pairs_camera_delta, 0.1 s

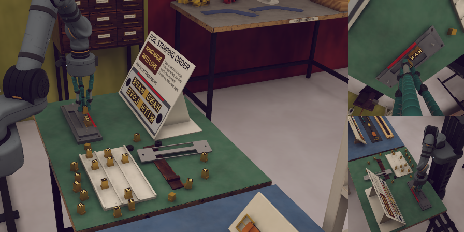R -334 -36 1747, -2 89 46, 40 43 -81, 21. Base. Camera 853, 2 -88 -47

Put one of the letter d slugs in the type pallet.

position x=+0 y=+4 z=+2 rotation rx=+0.0 ry=+0.0 rz=-0.1 grip=-5 | base forward=+0 left=+0 turn_left=+0.0
